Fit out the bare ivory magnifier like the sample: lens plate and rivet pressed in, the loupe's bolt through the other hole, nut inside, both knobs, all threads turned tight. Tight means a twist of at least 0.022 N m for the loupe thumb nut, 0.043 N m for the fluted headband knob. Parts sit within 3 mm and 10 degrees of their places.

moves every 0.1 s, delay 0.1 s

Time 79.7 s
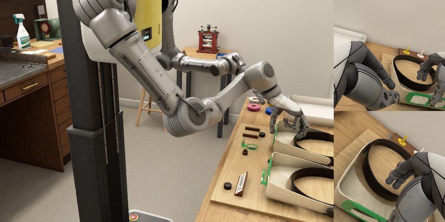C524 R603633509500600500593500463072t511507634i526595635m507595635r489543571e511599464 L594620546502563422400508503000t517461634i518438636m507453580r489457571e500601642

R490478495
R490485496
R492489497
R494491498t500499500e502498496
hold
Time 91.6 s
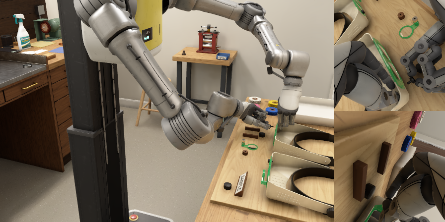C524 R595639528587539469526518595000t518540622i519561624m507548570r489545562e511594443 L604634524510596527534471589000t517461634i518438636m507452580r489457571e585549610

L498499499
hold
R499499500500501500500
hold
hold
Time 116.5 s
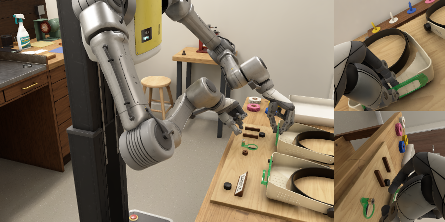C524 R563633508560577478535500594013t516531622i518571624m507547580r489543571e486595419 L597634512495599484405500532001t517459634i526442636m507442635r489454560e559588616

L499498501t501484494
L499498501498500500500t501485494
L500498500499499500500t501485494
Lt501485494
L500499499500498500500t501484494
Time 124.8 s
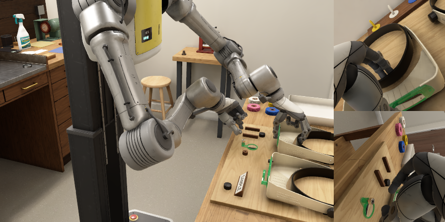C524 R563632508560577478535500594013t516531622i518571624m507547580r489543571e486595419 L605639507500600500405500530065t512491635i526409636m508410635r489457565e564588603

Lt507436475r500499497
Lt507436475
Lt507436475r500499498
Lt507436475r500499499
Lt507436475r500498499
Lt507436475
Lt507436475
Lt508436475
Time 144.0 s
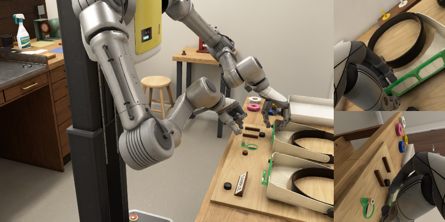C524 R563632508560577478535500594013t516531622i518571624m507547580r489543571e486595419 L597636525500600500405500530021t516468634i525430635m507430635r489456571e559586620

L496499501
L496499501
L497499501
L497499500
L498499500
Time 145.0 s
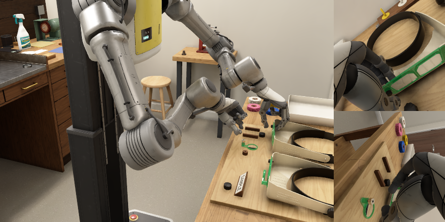C524 R563632508560577478535500594013t516531622i518571624m507547580r489543571e486595419 L596636525500600500405500530027t515471634i525428635m507427635r489456571e558586621

L501477499500500499500t498511500i500489500m500490500e510491499
L498471502499502495500t499509500i500492500m500493500e508489505
L494469505498505490500
L488474512496511480500
L482480517494516470500
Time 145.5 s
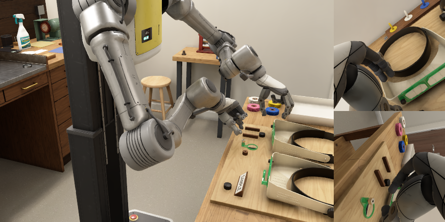C524 R563633508560577478535500594013t516531622i518571624m507547580r489543571e486595419 L596623526510599497407511534053t513484634i525415635m507415635r489456571e561582624

L479485521493519465500e463496550
L478487521493519465500e462491548
L482491517494516471500e468490539
L486495511495513478500e477491527
L491498507497509486500
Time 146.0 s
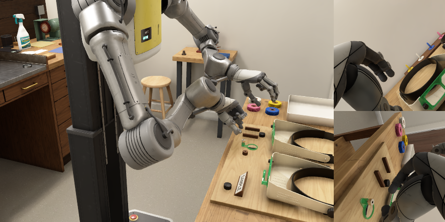C524 R563632508560577478535500594013t516531622i518571624m507547580r489543571e486595419 L589615535558578477440560553053t513484634i525415635m507414635r489456571e544579646

L494499505498506491500
L496499502499503495500
hold
hold
hold
hold
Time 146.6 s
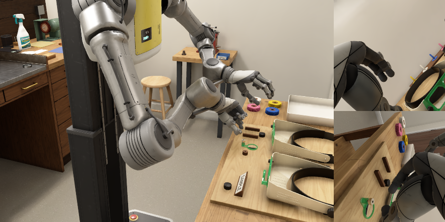C524 R563632508560577478535500594013t516531622i518571624m507547580r489543571e486595419 L587614536565571471452568556053t513484634i525415635m507414635r489456571e540577651

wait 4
R499503499499500497500t500501500i500499500
R500508499498500493500t500504499i500496499m500500498r500500498
R500513500496500488500t500501500i500499500m500500501r500500499 L498499499
R500516500495500485500r500500501
R500515500495500486500r500500501e478515512
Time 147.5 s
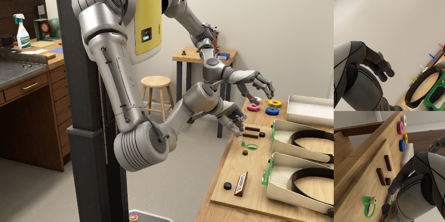C524 R564635508567570475535500594009t517533622i518569623m507547579r489543570e481599421 L587614536564571471451567556053t513484634i525415635m507414635r489456571e540577651

R500513499496500490500
R501510499497500494500
R502507498
R502504498
R501503499
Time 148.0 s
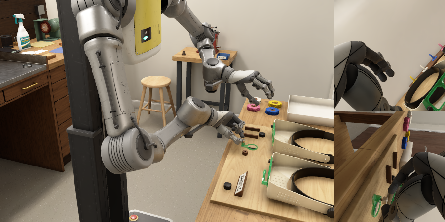C524 R565641507576557471535500594011t517532622i518570624m507547580r489543571e474604425 L587614536564571471451567556053t513484634i525415635m507414635r489456571e540577651

R500502500
hold
R499499499
Rt500501500i500498500
Rt501505500i501495500
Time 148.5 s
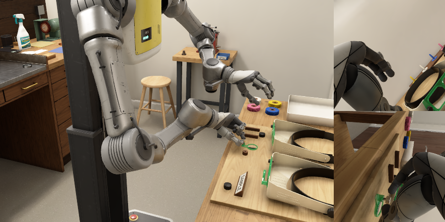C524 R566642507576558471535500594011t517532622i518570624m507547580r489543571e474604426 L587614536564571471451568556053t513484634i525415635m507414635r489456571e540577651

hold
Rt501505500i501495500
Rt501505500i500495500
Rt501505500i500495500
Rt500501500i500499500
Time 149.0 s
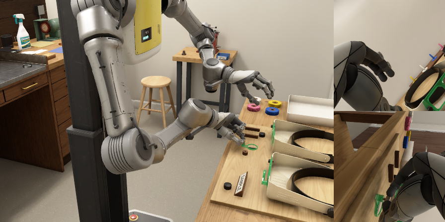C524 R566642507576558471535500594001t518539622i519563624m507547580r489543571e474604426 L587614536564571471451568556053t513484634i525415635m507414635r489456571e540577651

Rt500502499i500497498m500500498r500500498
Rt500504499i500496498m500500496r500500497
Rr500500497
Rm500500497r500500497
Rt500503499m500500497r500501498
Rr500501498
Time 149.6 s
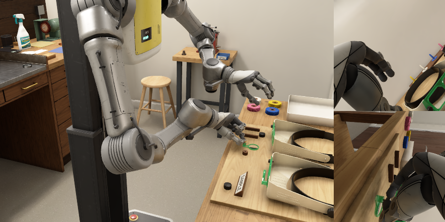C524 R566642507576558471535500594000t518540623i519562624m507547576r489544567e474604426 L587614536564571471452568556053t513484634i525415635m507414635r489456571e540577651

hold
hold
R499495500
R499489500
R499482500
R499476499
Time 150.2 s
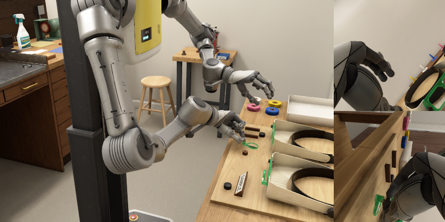C524 R566640507576558471535500594000t518540623i519562624m507547574r489544566e474604425 L587614536564571471451568556053t513484634i525415635m507414635r489456571e540577651

R501468498501501502500
R503463496501502507500e530482489
R509464493501505519500
R515469490500508531500
R518473489500509538500t501504498m500500499r500500499
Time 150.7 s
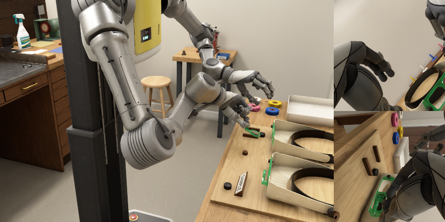C524 R568624505563571469539505592000t518540623i519562624m507547574r489544566e487596420 L587614536565570471452568556053t513484634i525415635m507414635r489456571e540577651

R519475488500509541500t501505498i501496498m500500498 L498499499500500499500
R519476487501510542500i501495498m500500498r500501498 L493497493501501493500
R519476486502511542500t500506498m500501498r500501498 L486495484503502487500
R520477485502511541500m500501498r500501498 L478493474505503479500
R521477485501511541500 L473491466507504472500e499530469
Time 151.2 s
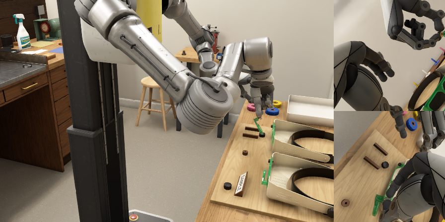C524 R576614498496593464540534585000t518540622i519562624m507548571r489545563e518573422 L584613532572563471461571558053t513484634i525415635m507414635r489456571e539581648

R521479485501511541500m500500499 L469490460508504465500e502531462
R520481486502510540500 L468490456508505463500e505529458
R514485489502509533500 L470493451510505468500e507526456
R509489492501506524500e522475527 L475495448511505475500
R505493494500504515500e517477520 L481498452511504484500
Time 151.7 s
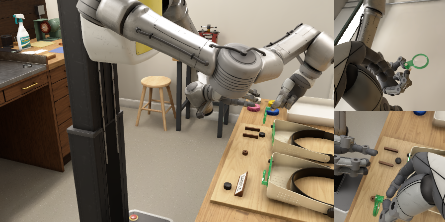C524 R583604492433569473523554581000t518540623i519562624m507548570r489546562e537556437 L570607510594517471509570571053t513484634i525415635m507414635r489456571e539596629

R504494495500503509500e512483515 L488500461510503492500
R501497498500502504500e507492510 L494501472508502497500
Rt501505498 L496501481505501499500
Rt500503499i500496499m500500501 L497501486504501500500
Rm500499502r500499501 L497500489503501500500
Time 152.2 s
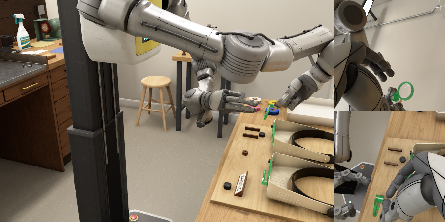C524 R585602490424561475519557580000t518540623i519562624m507548570r489546562e542549443 L566607494595510470519558579053t513484634i525415635m507414635r489456571e540603614

Rr500499502 L497499493
Rm500500502
hold
hold
hold
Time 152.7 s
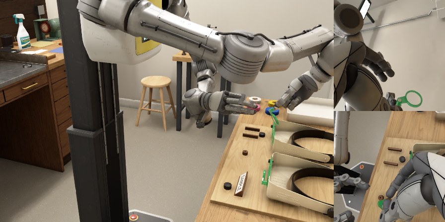C524 R585602490425561475520557580000t518540623i519562625m507548573r489545564e542549442 L565607492595510470519557580053t513484634i525415635m507414635r489456571e540604612

R498497499 L500499499500499498500
R498494499500501500500 L500498498499498496500
R497492500 L500497496499496494500
R497490500500502500500e502491497 L501496496498495492500
R496487500500503500500e502486493 L501495495498494490500
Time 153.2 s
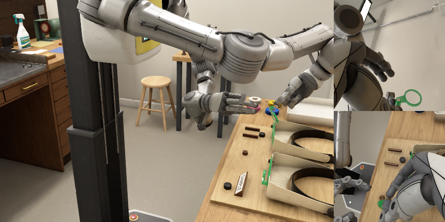C524 R584600490424561476520557580000t518540623i519562625m507548573r489545564e542549441 L566606491596504473520557580053t513484634i525415635m507414635r489456571e540605610

R496485500500504500500e501485491 L502494494497493488500
R496484500500504500500 L503494493497492486500
R496483500500504500500 L503494492497492485500
R496483500500504501500 L503494493497491486500
R496483500500503501500 L503494493497492487500
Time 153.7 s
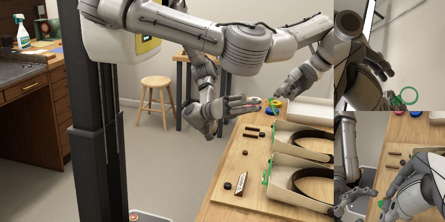C524 R583593491423561481526557578000t518540623i519562625m507548573r489545564e541543436 L568602488597480486523556580053t513484634i525415635m507414635r489456571e539607600

R496484501500503500500 L503494494497492487500
R496486501500503500500 L503495494498493488500
R497489500500503500500 L502496495498494491500
R498491500 L501496497499496493500
R498494500500501500500 L500497499499498496500
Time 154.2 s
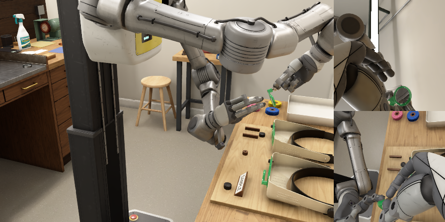C524 R582586491422561485530557577000t518540623i519562625m507548573r489545564e540540433 L570599486592460500524555580053t513484634i525415635m507414635r489456571e539609590

hold
L499499500
hold
L500499500t500497500i500502500m500502500
L508495499500499501500t500495500
L515491499500498501500t501485498i500507499m500507498r500500497
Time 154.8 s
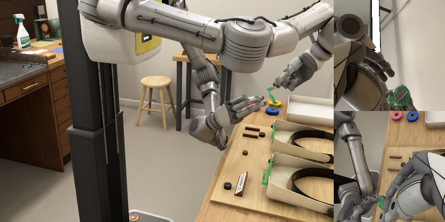C524 R582585491422561485530557576000t518540623i519562625m507548573r489545564e540539432 L570598486591458501524555580051t513483634i525416635m507415635r489456571e539609589

L515490499500498501500t500498500i500502500m500502500r500501500
L511493500t500494500i500504500m500504500r500500499
L507495500t499505501i500499501m500499501r500500501
L505496501r500500501
Rt500503499i501496497r500500501
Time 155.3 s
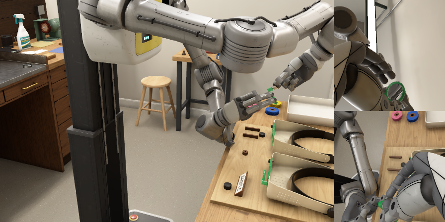C524 R582585491422560485530557576000t518540623i519562625m507548573r489545564e540539432 L577595485591460503522555580040t514476634i525420636m507420635r489457571e542607588

L500499500
Lt500501500
hold
hold
L501500502501502497500
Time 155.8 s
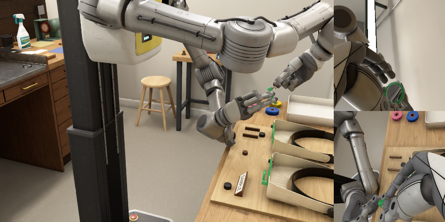C524 R582585491422560485530557576000t518540623i519562624m507548573r489545565e540539432 L578595485591460503522555580044t514480634i525419636m507419635r489457571e543607588

L503500503502503495500t500498500i500503500m500502500
R499499501 L503500503502502496500t501495500i500506500m500505500
Li500506500m500505500
Lt501496500i500506500m500505500
Lt500502500i500507500m500505500
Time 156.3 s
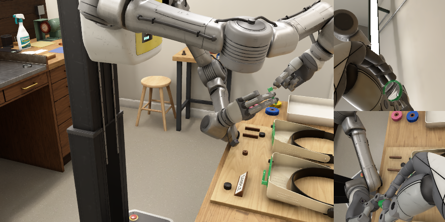C524 R582585491422560485530557576000t518539623i519562623m507548573r489545565e540539432 L579595486589455500526553581035t514476634i525425636m507424635r489457571e545605590

Li500502499m500505500
Li500500499m500505500
Lm500502500
Lt501484497i499509498m500506497r500500499
Lt503472493i498515496m499511495r500500497
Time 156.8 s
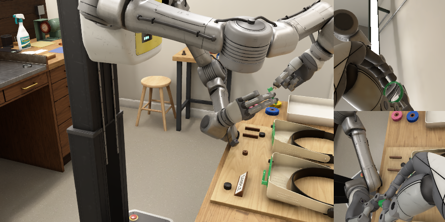C524 R582585491422561485530557577000t518539623i519561623m507548573r489545565e540539432 L579595486589455500526553581034t514478634i526427635m507428636r489457571e545605590

Lt502475494
Lt502472492i498515496m499512495r500500497
Lt502473492m500512495r500500497
Lt502473492r500500497
Lt502474492r500500497
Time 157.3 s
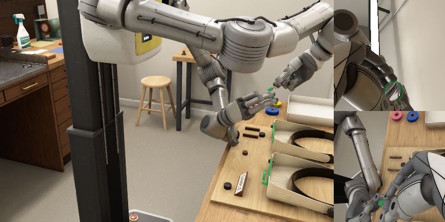C524 R582585491422560485530557576000t518539623i519562623m507548573r489545565e540539432 L579595486590455500526553581030t514475634i526428635m506429635r489457566e545605590

Lt502474492i498516495r500499497
Lt502474492r500499497
Rt500503499i500498500 Lt502474492r500499497
Rt500501500i500499500 Lt501474492r500499498
Rt500499500i500501500 Lt501474492
Lt501474492r500498499
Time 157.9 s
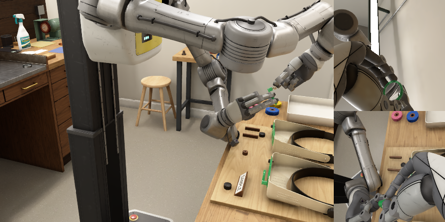C524 R582585491422561485530557576000t518540623i519562624m507548573r489545565e540539432 L579595486590455500526553581030t514475634i526429635m507429635r489455561e545605590

Rt500498500 Lt501474492
Rt500497500i500503500m500500502r500500502 Lt501474492
Rt499495500i499506500r500499504 Lt501474492
Ri499504500m499499505r500499504 Lt501474492
Ri499502500m499499505r500499503 Lt501474492
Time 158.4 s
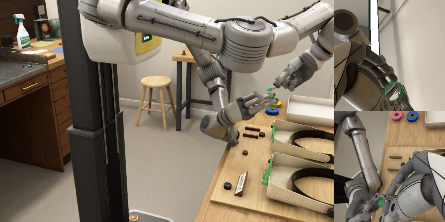C524 R582585491422561485530557576006t517535623i519567624m507548575r489544568e540539432 L579595486590455500526553581030t514475634i526429635m507429635r489453560e545605590

Rt500499499r500500502 Lt501474492
R499500500 L499500501502499500500t501474492
R500505500499497497500m500501501r500500501 L499505505516495504500t501474493
R500510501497493494500 L498510510531492509500t501474493
R500512502496491492500 L497512514539491512500t501472492i497517495m500513495e482504538
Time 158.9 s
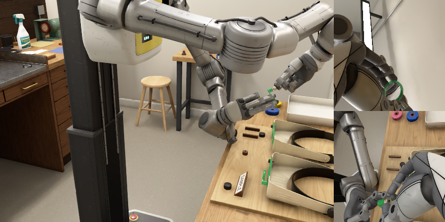C524 R582587491424562483529557577008t517534622i518568624m507547579r489544571e540540433 L579597487591459498520541589030t514475634i526429635m507429635r489453560e545605593

R500512502497491492500 L497510515541492511500t502468490i497519494m500514494e477506532
R500512501497491492500 L498509514542494510500t503464487i497520493m499516493e476507524
R500513499497491492500 L498507513542496509500t503462486i497521492e484504515
R499513499498491491500 L498504513542499507500t503463486e503497506
R499513500498491491500 L499503512543500507500t503463487i496521492m500517493e522490497
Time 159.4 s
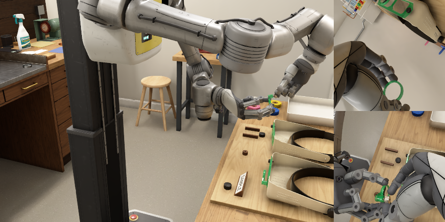C524 R584594491437571467525558578008t517533622i518568624m507547580r489544571e541541434 L579603494597482487507472596029t514475634i527429635m506430635r489453560e534608608

R499513500498491492500 L500502511544502506500t503463487e535485488
R499513500498491492500 L501501510544504505500t503463486e541481480
R498514500499491492500 L502499509544506504500t503463486m499516493e543478475
R497512500499491492500 L502497508541506503500t503463486
R498507500 L501497504527504502500t503463486
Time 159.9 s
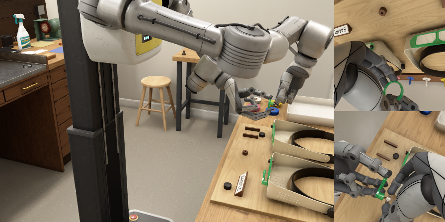C524 R584602490454577456520557580008t517533622i518568624m507547580r489544571e540543433 L580604499596504474517414548029t514475634i527430635m507430635r489453560e550600602

R498502500500498498500 Lt503463486
Lt503463486
Lt502470491i496518494m499513495
L499499501t501474493i496516495m499511496
Lt501474493i497516495
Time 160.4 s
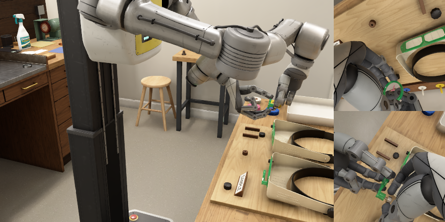C524 R584603490458579454519557580008t517533622i518568624m507547580r489544571e539544433 L580604499596510472519408533029t514475634i526429635m507429635r489453560e556597597

Lt501473492
L500499501t501473492
Lt501473492
Lt501474493
Lt501474493
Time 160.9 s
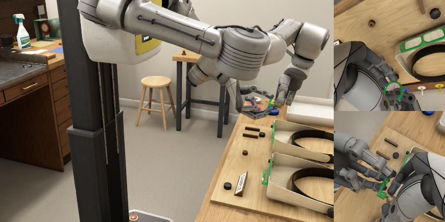C524 R584603490458579455519557580008t517533622i518568624m507547580r489544571e539544433 L581604500596510473519408534030t514475634i526429635m506430635r489453560e556597597

Lt501473493
Lt501473492e490508499
L498499499t501473492e471522498
Lt501473492e454532495
Lt501471491i497517494e446534491
Lt502468489i497519493m500513494e443531487
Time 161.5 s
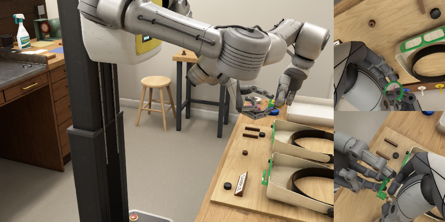C524 R584603490458579455519557580008t517533622i518568624m507547580r489544571e539544433 L581604500596510473519408534030t514475634i526429635m506430635r489453560e546604596

Lt502464487i496521492m500515493e441527483
Lt503463486i496522492m500516493e440522479
Lt502463487e441518475
Lt502463487e458511480
L499500500t502463486
